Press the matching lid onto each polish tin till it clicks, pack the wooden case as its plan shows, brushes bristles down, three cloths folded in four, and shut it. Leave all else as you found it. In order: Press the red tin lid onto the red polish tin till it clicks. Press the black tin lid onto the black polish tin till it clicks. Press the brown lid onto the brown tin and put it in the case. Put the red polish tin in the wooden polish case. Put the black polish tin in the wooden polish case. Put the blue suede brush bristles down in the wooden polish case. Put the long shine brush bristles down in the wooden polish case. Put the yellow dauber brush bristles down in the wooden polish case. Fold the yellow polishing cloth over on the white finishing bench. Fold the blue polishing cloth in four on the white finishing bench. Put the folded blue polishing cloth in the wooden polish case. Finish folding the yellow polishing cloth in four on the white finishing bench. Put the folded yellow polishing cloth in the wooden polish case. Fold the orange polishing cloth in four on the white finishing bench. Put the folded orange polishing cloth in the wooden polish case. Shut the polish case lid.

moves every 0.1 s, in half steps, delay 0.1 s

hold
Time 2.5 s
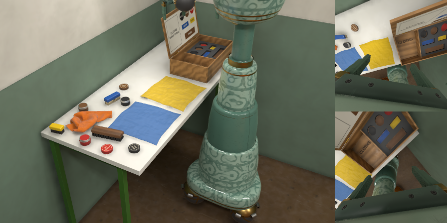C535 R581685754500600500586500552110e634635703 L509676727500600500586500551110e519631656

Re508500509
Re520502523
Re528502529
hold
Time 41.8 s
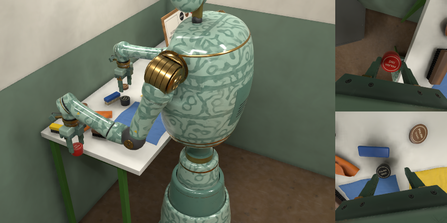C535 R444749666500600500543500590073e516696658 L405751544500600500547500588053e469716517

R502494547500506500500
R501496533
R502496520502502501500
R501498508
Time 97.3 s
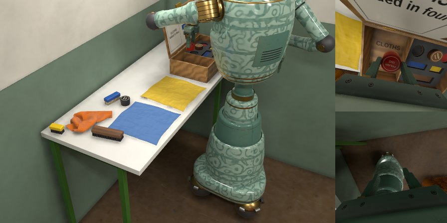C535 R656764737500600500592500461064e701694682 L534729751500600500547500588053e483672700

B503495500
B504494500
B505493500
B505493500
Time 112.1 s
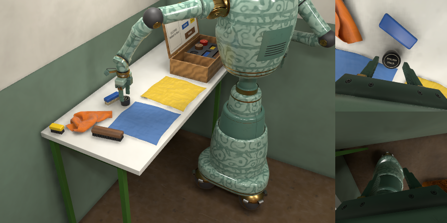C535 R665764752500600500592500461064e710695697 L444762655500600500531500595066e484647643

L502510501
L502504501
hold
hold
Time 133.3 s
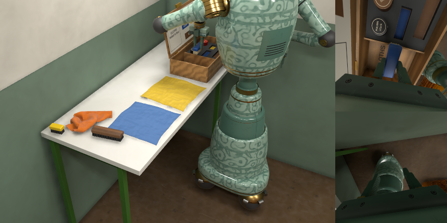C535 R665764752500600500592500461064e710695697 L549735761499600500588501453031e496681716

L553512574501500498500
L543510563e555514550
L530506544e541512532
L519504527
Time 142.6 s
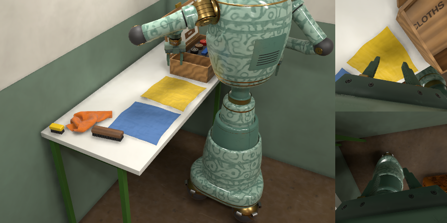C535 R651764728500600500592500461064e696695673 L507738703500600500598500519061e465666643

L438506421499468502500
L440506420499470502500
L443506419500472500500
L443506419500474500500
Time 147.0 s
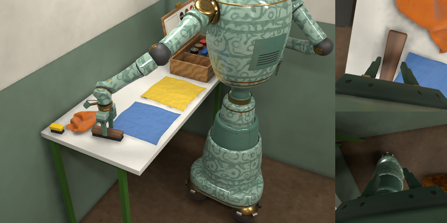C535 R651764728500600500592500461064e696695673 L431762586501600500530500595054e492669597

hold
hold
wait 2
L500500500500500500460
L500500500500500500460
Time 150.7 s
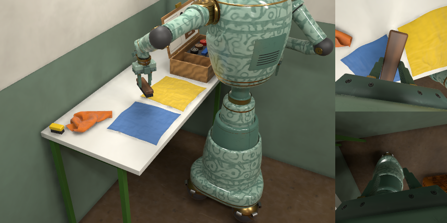C535 R651764728500600500592500461064e696695673 L476737657499600500595501531041e489648594

L559486585501534498500
L560488580501536498500
L563488580501538498500
L566488580500536500500
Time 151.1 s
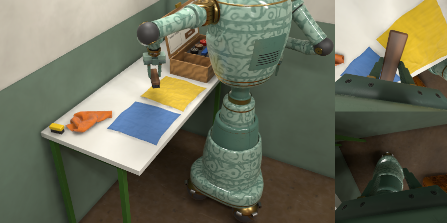C535 R651764728500600500592500461064e696695673 L488734673499600500600501506041e475648610

L567488581500536500500
L569488580501536498500
L567488578501538498500
L567488578501538498500e471502638
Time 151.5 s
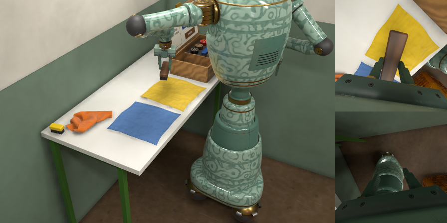C535 R651764728500600500592500461064e696695673 L500732688499600500599501483041e464649635

L569490580500536500500e481494649
L570492578500526500500
L571494577501516498500
L572496572501510498500
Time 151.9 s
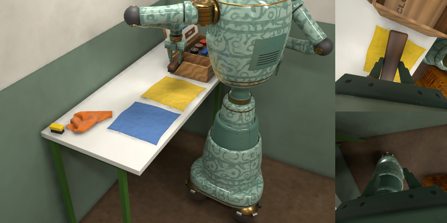C535 R651764728500600500592500461064e696695673 L514731704499600500592501462041e462649666

L574498571501506498500
L575498572501504498500
L574498574500504497500
L572498572500504497500
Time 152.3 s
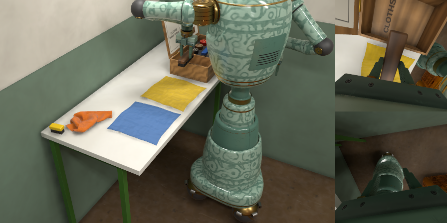C535 R651764728500600500592500461064e696695673 L529730719499600500590501457041e471650691

L574498574501504498500
L572500572503506500500
L572500572
L568502574501502498500
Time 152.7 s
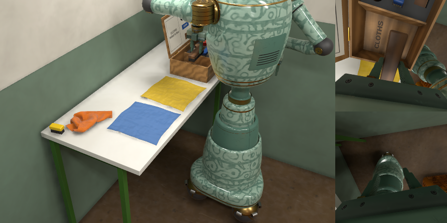C535 R651764728500600500592500461064e696695673 L546731736499600500589501454041e485651709

L566504577
L564506579
L564508579
L564508579
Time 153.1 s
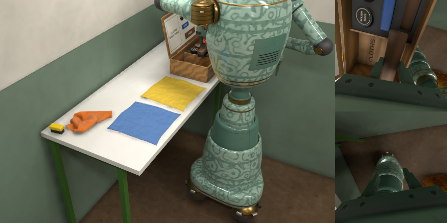C535 R651764728500600500592500461064e696695673 L559732751500600500589500453041e500653721

L563508580
L562510579
L560510578
L555508571
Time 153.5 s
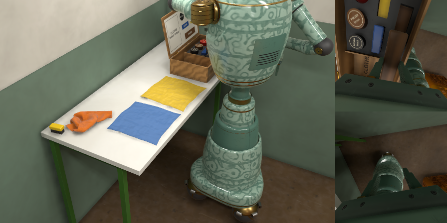C535 R651764728500600500592500461064e696695673 L572734767500600499589500453041e518658728

L546506560
L532504546
L518504528
L504502514500500500500
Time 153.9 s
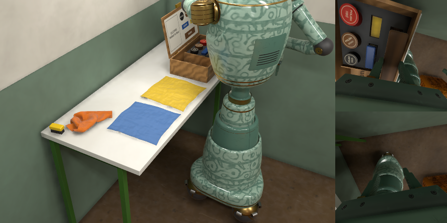C535 R651764728500600500592500461064e696695673 L582735779500600500589500453041e532661730

hold
hold
hold
hold
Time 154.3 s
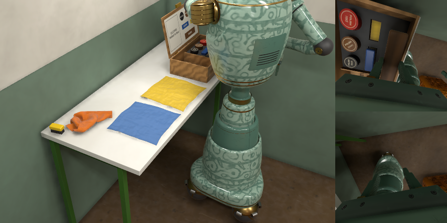C535 R651764728500600500592500461064e696695673 L582735779500600500589500453041e533661730

L500502500
L500506500
L498512499
L497516497502502501500
L496522499
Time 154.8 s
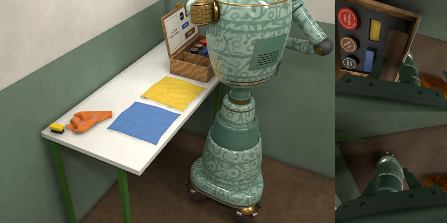C535 R651764728500600500592500461064e696695673 L582738779500600500588500453041e533662730

L497526500
L498526499
L498526499
L500522500
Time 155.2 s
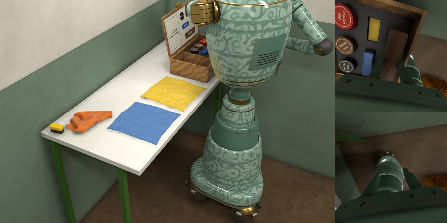C535 R651764728500600500592500461064e696695673 L581744779500600500588501453041e534666729

L501520498
L500514500
L498508499
hold
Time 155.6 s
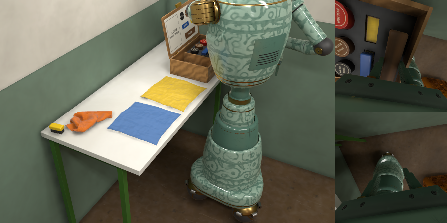C535 R651764728500600500592500461064e696695673 L581747779500600500588501453041e536668728

L500500500
hold
hold
hold
L498502499
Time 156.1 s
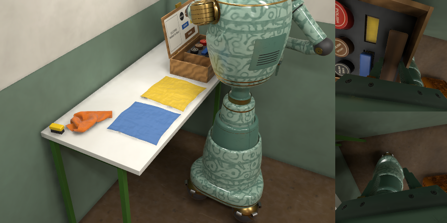C535 R651764728500600500592500461064e696695673 L582747779500600500588501453041e536668728

L498504499
L500506500
L500506500
L500506500
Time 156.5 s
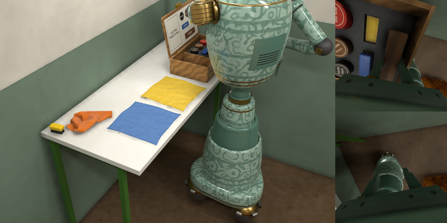C535 R651764728500600500592500461064e696695673 L581749779500600500588501453041e536669728

L500506500
L501506498
L501506498
L500504500
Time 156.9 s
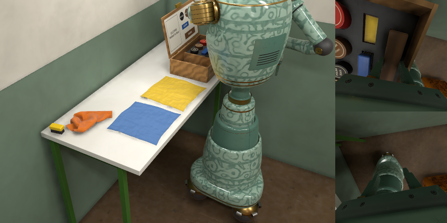C535 R651764728500600500592500461064e696695673 L582750779500600500588501453041e537670728

L498504499
L498506499
L498506499
L500498500
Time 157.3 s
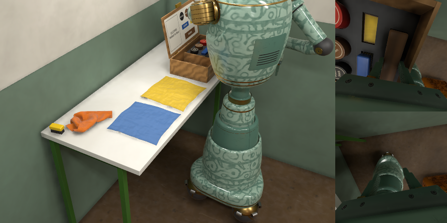C535 R651764728500600500592500461064e696695673 L581751779500600500588500453041e537671728

hold
hold
hold
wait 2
L500500500500500500510
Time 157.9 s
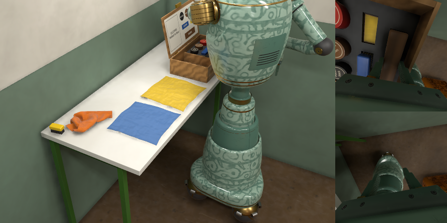C535 R651764728500600500592500461064e696695673 L581751779500600500588501453041e537671728

L500500500500500500506
hold
hold
hold
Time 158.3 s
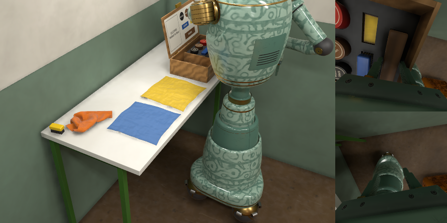C535 R651764728500600500592500461064e696695673 L581751779500600500588501453047e537671728

hold
L501490498
L501478498
L498458499
L494442495498498499500
L476440482498492499500
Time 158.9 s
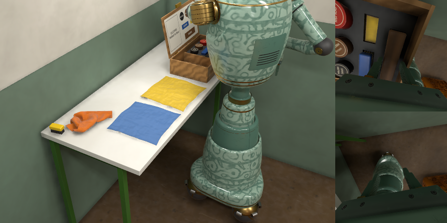C535 R651764728500600500592500461064e696695673 L581745779500600501588501453047e533666729

L457452464498484499503
L441474449500480500500
L432490444500476500500
L429498442497474500500
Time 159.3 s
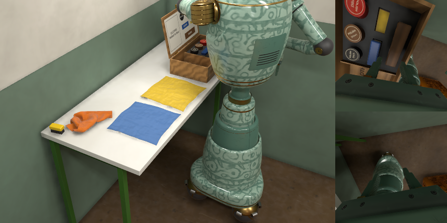C535 R651764728500600500592500461064e696695673 L570737770500600501594500465050e516660727

L430500440497474500500
L429502439498476499500
L429502439500476500500e425480462
L427502440499474502503
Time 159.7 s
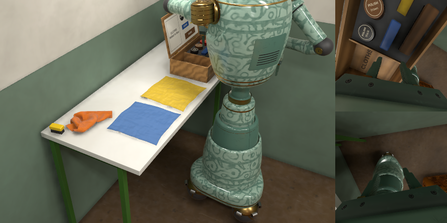C535 R651764728500600500592500461064e696694673 L556737757500600501598500482050e499656719

L429500442497474500500
L430502440497476500500
L429500442500476500500
L430500440500474500500
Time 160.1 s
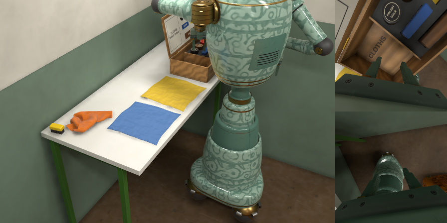C535 R651764728500600500592500461064e696694673 L543737747500600500600500498053e485653709

L432500442497476500500
L438500447497478500503
L445500456500482500500
L461500469500486500500
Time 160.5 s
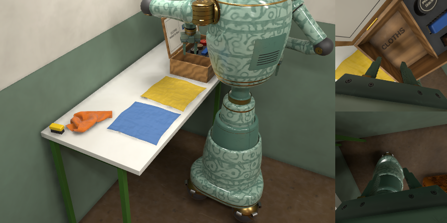C535 R651764728500600500592500461064e696694673 L529737735501600500599499515056e474652696

L476500479499492502500
L489500491499496502500
hold
hold
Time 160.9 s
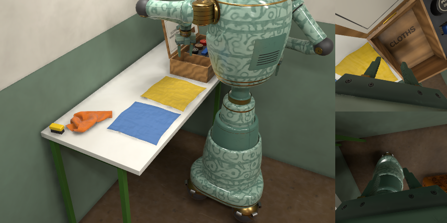C535 R651764728500600500592500461064e696694673 L525737731500600500598500521056e472651692

hold
B499501500
B497504500
B494508500
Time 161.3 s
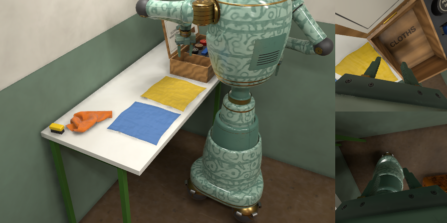C535 R651764728500600500592500461064e695694672 L525737731500600500598500520056e472651692

B491512500
B488517500
B486521500
B483525500
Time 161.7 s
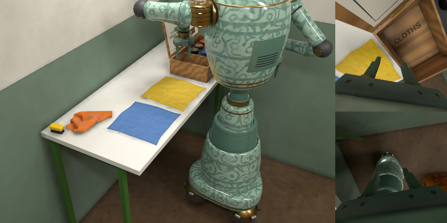C535 R646764719500600500592500461064e692694665 L520737723500600500598500520056e468651685

B480528500
B478531500
B476534500
B474537500
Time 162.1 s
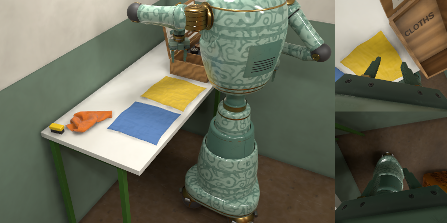C535 R639764707500600500592500461064e684694651 L514737710500600500598500520056e461651671

B473538500
B472540500
B471541500
B470542500
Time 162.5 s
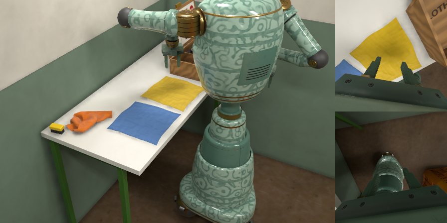C535 R630764689500600500592500461064e675694633 L504737692500600500598500520056e451651653

B470541500
B471541500
B472540500
B472539500
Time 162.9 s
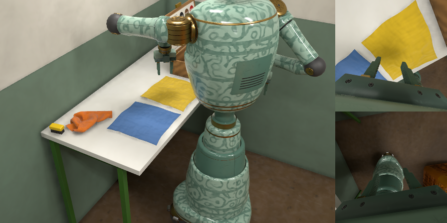C535 R619764668500600500592500461064e665694615 L493737671500600500598500520056e441651635

B473537500
B475535500
B477532500
B479529500
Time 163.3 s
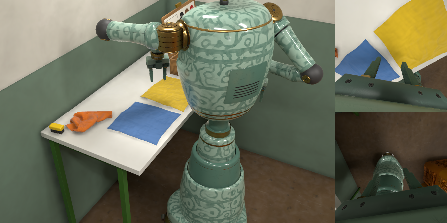C535 R611764652500600500592500461064e657694599 L485737656500600500598500520056e433651618

B482526500
B485522500
B487518500
B490514500
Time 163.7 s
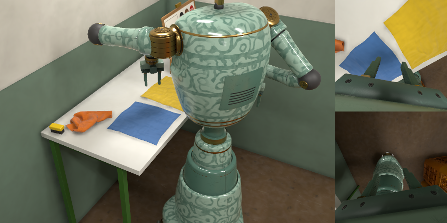C535 R606764643500600500592500461064e651694588 L480737647500600500598500520056e427651608

B493510500
hold
hold
hold
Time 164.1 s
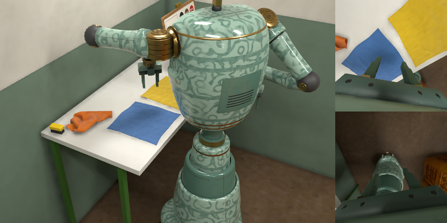C535 R605764641500600500592500461064e650694586 L479737644500600500598500520056e426651605

hold
hold
hold
hold
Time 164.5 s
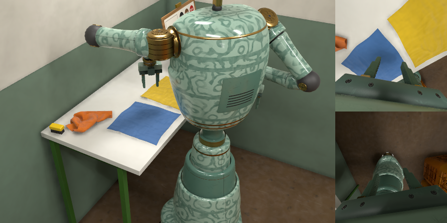C535 R605764641500600500592500461064e650694586 L479737644500600500598500520056e426651605

hold
L491500495500498500500
L479502487500494500500
L457504476500486500500
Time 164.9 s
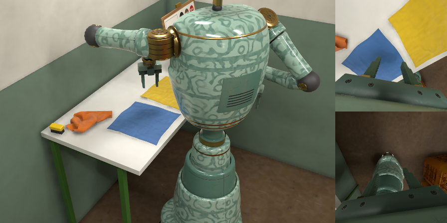C535 R605764641500600500592500461064e650694586 L477737643500600500598500522056e425651603

L438506468500480500500
L420508458500476500500
L411508453500472500500
L407508452500470500500
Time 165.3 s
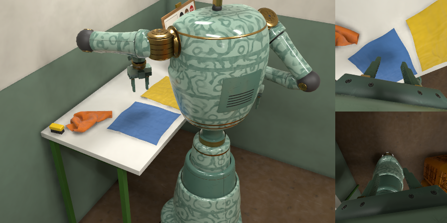C535 R605764641500600500592500461064e650694586 L462738636501600500592499538056e418651587

L405508451499470502500
L407510452499472502500
L407510452499470502500
L405508451500470500500
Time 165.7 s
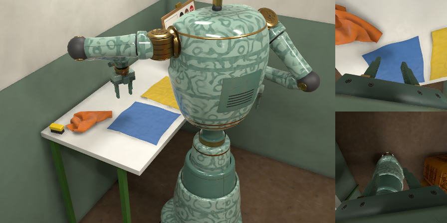C535 R605764641500600500592500461064e650694586 L442741626500600500582500557056e416650568

L408508450500472500500
L407508452500472503500
L408510453500470503500
L407510455500472500500
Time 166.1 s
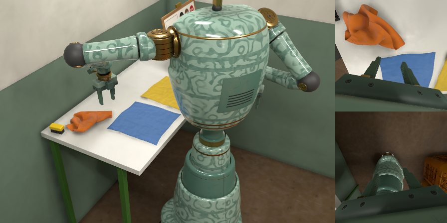C535 R605764641500600500592500461064e650694586 L423742615500600500568500573056e417650554

L407512455500474500500
L404514458499476502500
L405516461499478502500
L403518462500480500500
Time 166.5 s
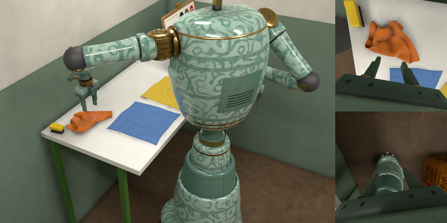C535 R605764641500600500592500461064e650694586 L401746606501600500553500585056e418650549

L406518462500480500500e498500509
L406518462500480503500e497500516
L405516464500480503500
L415516464499482502500
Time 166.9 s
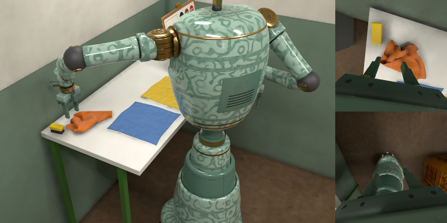C535 R605764641500600500592500461064e650694586 L384750599500600500541500591056e417651552

L427514472500484500500
L449510480502488501500
L466506487
L484500494499498502500
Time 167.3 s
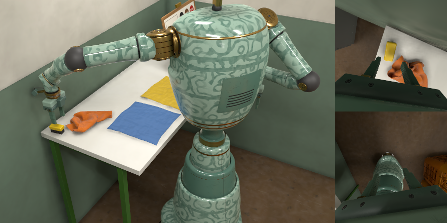C535 R605764641500600500592500461064e650694586 L372752594500600501533499594056e417654556

L497500497
hold
hold
L500502500
